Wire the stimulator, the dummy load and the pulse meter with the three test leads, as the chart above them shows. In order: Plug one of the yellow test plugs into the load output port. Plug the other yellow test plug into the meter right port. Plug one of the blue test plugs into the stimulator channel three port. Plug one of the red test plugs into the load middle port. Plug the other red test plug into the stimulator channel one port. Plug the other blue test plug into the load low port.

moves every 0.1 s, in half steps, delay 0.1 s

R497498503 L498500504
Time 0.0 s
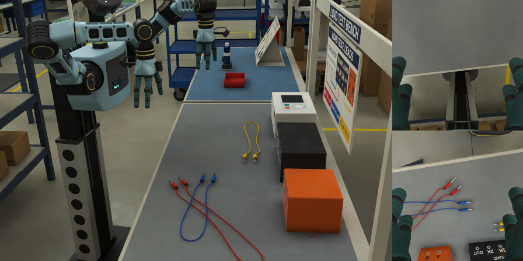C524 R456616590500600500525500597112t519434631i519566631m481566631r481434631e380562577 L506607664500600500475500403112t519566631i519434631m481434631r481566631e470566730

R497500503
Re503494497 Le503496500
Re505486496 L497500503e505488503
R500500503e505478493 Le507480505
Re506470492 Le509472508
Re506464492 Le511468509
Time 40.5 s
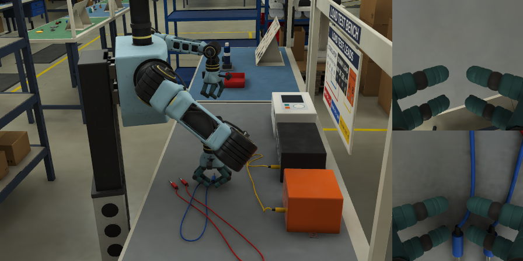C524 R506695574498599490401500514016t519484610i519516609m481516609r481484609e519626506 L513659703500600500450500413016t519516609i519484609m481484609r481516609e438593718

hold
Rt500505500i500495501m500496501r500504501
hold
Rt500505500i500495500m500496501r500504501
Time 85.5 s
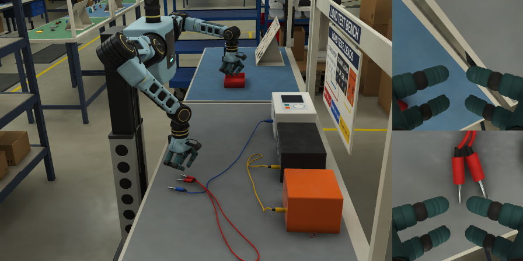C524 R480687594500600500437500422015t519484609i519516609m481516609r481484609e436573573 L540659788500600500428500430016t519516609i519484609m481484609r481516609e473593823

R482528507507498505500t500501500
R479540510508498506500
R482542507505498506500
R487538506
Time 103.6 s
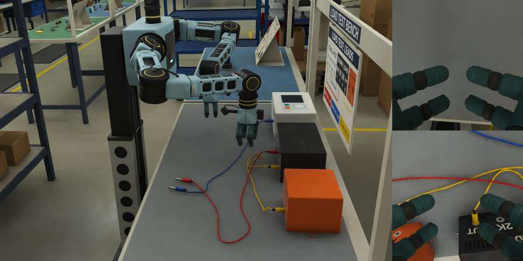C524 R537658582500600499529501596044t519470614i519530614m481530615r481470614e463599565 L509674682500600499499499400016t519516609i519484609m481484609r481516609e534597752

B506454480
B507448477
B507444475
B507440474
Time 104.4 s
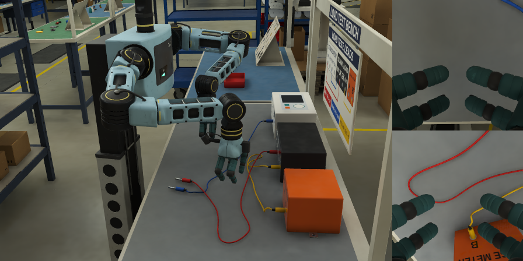C524 R518659522500600500542500591044t519470614i519530614m481530615r481470614e443599518 L504674625500600500485500401016t519516609i519484609m481484609r481516609e538597694

B507443476
B506447477
B506452479
B505458482
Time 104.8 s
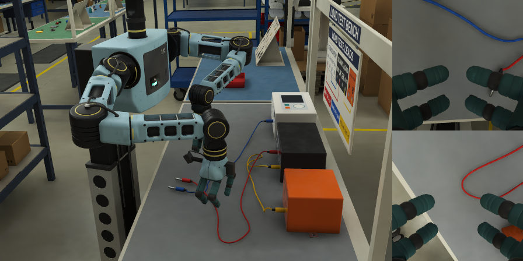C524 R505659494500600500548500588044t519470614i519530614m481530615r481470614e430599494 L499674597500600500479500402016t519516609i519484609m481484609r481516609e538597663

B505465485
B503473488
B502482492
B501491496
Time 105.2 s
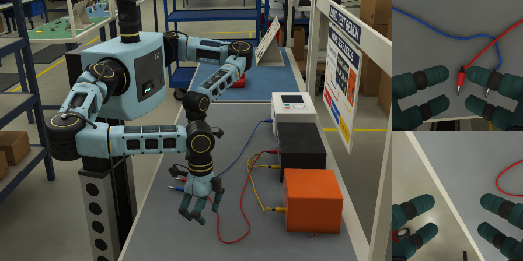C524 R496659477500600500552500585044t519470614i519530614m481530615r481470614e419599478 L494674580500600500474500403016t519516609i519484609m481484609r481516609e536597641

hold
hold
hold
hold
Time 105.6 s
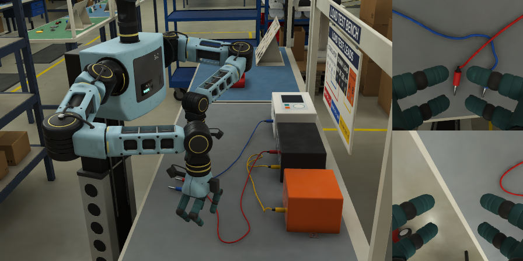C524 R496659477500600500552500585044t519470614i519530614m481530615r481470614e419599478 L494674580500600500474500403016t519516609i519484609m481484609r481516609e536597641

hold
hold
hold
hold
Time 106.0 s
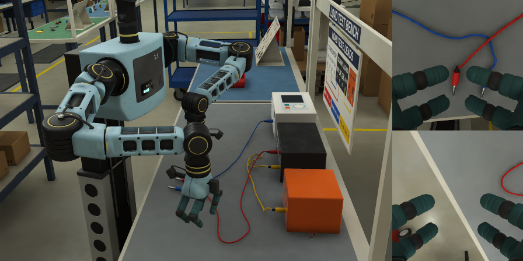C524 R496659476500600500552500585044t519470614i519530614m481530615r481470614e419599478 L494674580500600500474500403016t519516609i519484609m481484609r481516609e536597640

L501524502498500494500
L502548499497502490500
L503568497495502485500
L503570497496502483500
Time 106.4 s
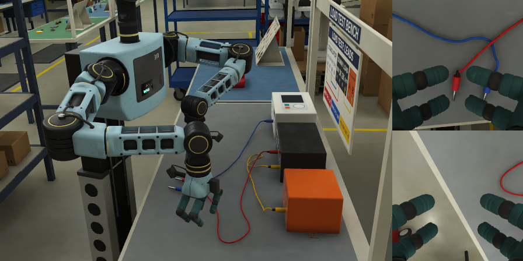C524 R496659476500600500552500585044t519470614i519530614m481530615r481470614e419599478 L494678580503600499474500403016t519516609i519484609m481484609r481516609e535598639

L503552500
L501530502
L500512503
hold
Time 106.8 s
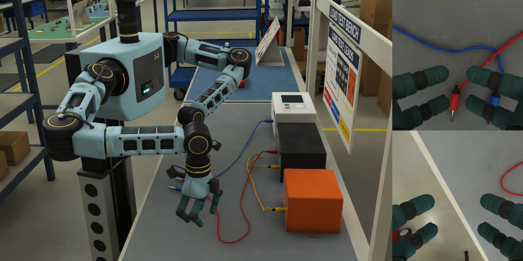C524 R496659476500600500552500585044t519470614i519530614m481530615r481470614e419599478 L495686579510600498473500404016t519516609i519484609m481484609r481516609e534603636

hold
hold
L493516504499508498500
L488532505499516498500
L485546505499520498500
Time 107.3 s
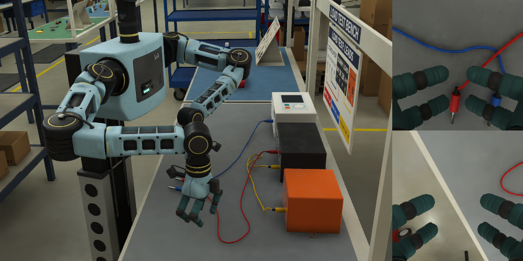C524 R496659476500600500552500585044t519470614i519530614m481530615r481470614e419599478 L495687579510599497472500404016t519516609i519484609m481484609r481516609e534603636

L485548505500520500500
L490544503
L493536504
hold
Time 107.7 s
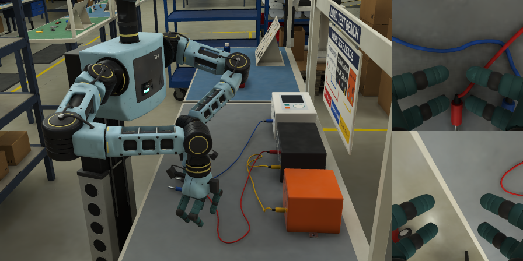C524 R496659476500600500552500585044t519470614i519530614m481530615r481470614e419599478 L493695579510599496462500407016t519516609i519484609m481484609r481516609e532607634

hold
L498508504
Lt500495500i500505500m500504501r500496501
L498506504499500498500
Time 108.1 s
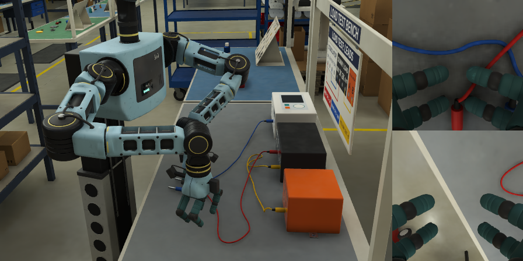C524 R496659476500600500552500585044t519470614i519530614m481530615r481470614e419599478 L493696579509600496462500408014t519515609i519485609m481484608r481515608e532608634

Lt500495500i500505500
Lt500495500i500505500m500504501r500496501
Lt500495500i500505500
Lt500495500i500505500m500504502r500496502
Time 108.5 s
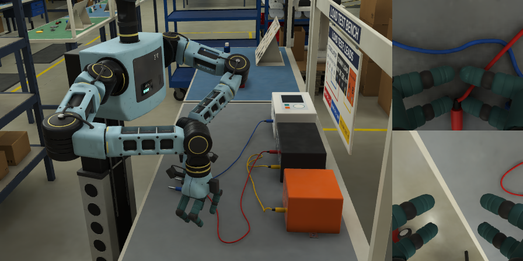C524 R496659476500600500552500585044t519470614i519530614m481530615r481470614e419599478 L493696579509599496462500408002t519509609i519490609m481488608r481511608e532608634

Lt500495500i500505500m500499502
Lt500495500i500505499r500496501
Lt500495500i500506499m500498501r500501501
Lt500495499i500507498
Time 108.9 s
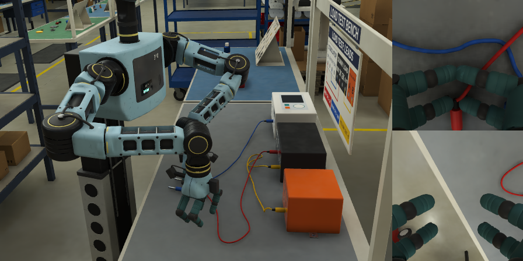C524 R496659476500600500552500585044t519470614i519530614m481530615r481470614e419599478 L493696579509599496462500408000t519504611i519493612m481488608r481509608e532608634

Lt500497497i500504496m500501500r500499500
Lt500495495i500508494m500505498r500495498
Lt500493493i500511491m500508496r500491496
Lt500492493i500512490m500509495r500491495
hold
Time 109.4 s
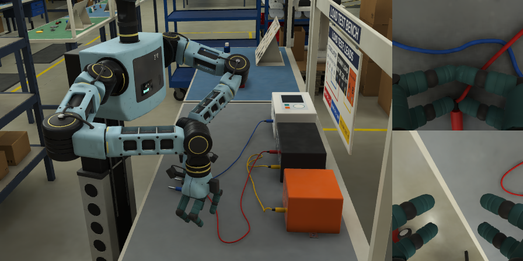C524 R496659476500600500552500585044t519470614i519530614m481530615r481470614e419599478 L493696579509599496462500408000t519504610i519493611m481489607r481508607e532608634

hold
L500494503
L501480504
L505456512500500503500
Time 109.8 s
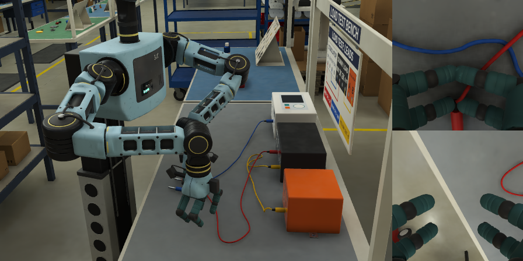C524 R496659476500600500552500585044t519470614i519530614m481530615r481470614e419599478 L493696579510599496462500408000t519504610i519493610m481490607r481507607e532608634

L508436522502500506500
L511428528504500507500
L511434528504500507500
L510452521
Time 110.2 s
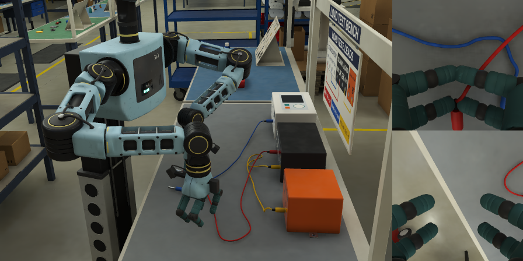C524 R496659476500600500552500585044t519470614i519530614m481530615r481470614e419599478 L494686583507600497462500408000t519504610i519493610m481490607r481507607e535601639

hold
hold
hold
hold
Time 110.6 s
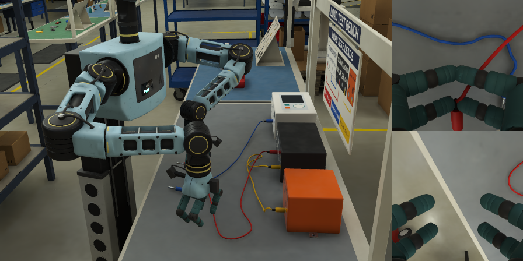C524 R496659476500600500552500585044t519470614i519530614m481530615r481470614e419599478 L495683584505600498462500408000t519504610i519493610m481490607r481507607e536599641

hold
L509498526500486500500
L521498553500470500500e509490550
L539498593500444500500
L554496625500424500500
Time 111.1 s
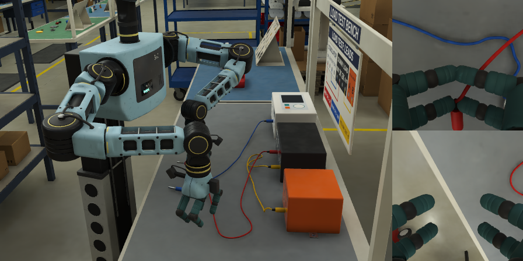C524 R496659476500600500552500585044t519470614i519530614m481530615r481470614e419599478 L497682588506600498470500405000t519504610i519493610m481490607r481507607e537598648

L565496650500408500500
L566496664500400500500
L566496670502396499500e446478701
L563494670503394500500e413488703
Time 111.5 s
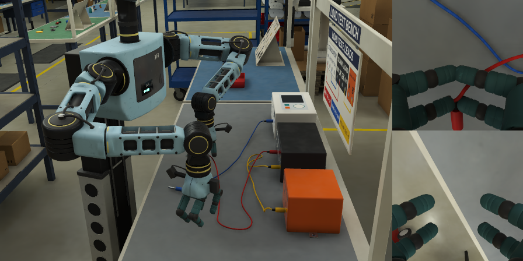C524 R496659476500600500552500585044t519470614i519530614m481530615r481470614e419599478 L506682606506600500510499400000t519504610i519493610m481490607r481507607e536597669

L562494668503394500500e384492696
L560494669503392500500
L560496669504392499500
L558496666504392499500
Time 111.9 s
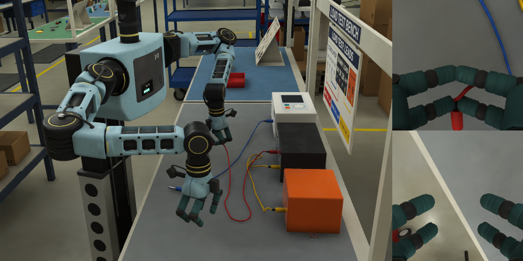C524 R496659476500600500552500585044t519470614i519530614m481530615r481470614e419599478 L517681635504600503567499426000t519504610i519493610m481490607r481507607e514595706

L556496665504394499500
L555496663503394500500
L557496662503394500500
L555494660503392500500
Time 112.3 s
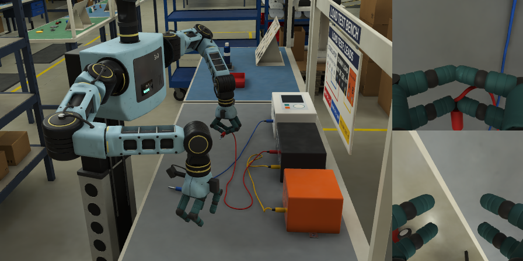C524 R496659477500600500552500585044t519470614i519530614m481530615r481470614e419599478 L526680660501600505596500473000t519504610i519493610m481490607r481507607e492593720

L556494658503392500500e418502520
L555494653503392500500e439506512
L558494651504394499500e457508508
L557494646503394500500e479510503
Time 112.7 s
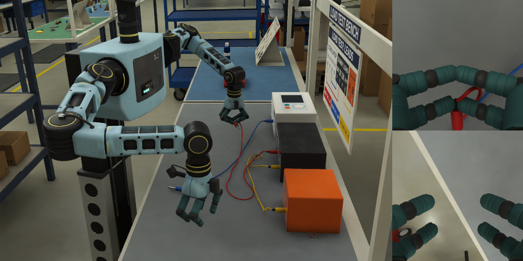C524 R496659477500600500552500585044t519470614i519530614m481530615r481470614e419599478 L535680684497600506595501530000t519504610i519493610m481490607r481507607e480593723

L558496645503394500500
L558500642503392500500
L560512638503394500500
L559522628503398500500
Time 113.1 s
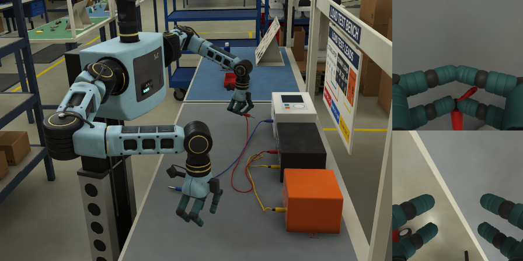C524 R496659477500600500552500585044t519470614i519530614m481530615r481470614e419599478 L543679703494600504569501572000t519504610i519493610m481490607r481507607e480594723

L550526605503416497500
L538526578503436497500
L523518549503460497500
hold
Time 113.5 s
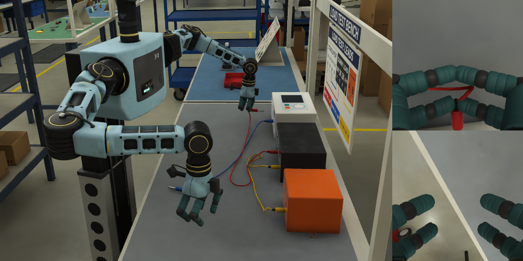C524 R496659477500600500552500585044t519470614i519530614m481530615r481470614e419599478 L552684722492600501525501597000t519504610i519493610m481490607r481507607e489593721

hold
Lm500507495
hold
hold
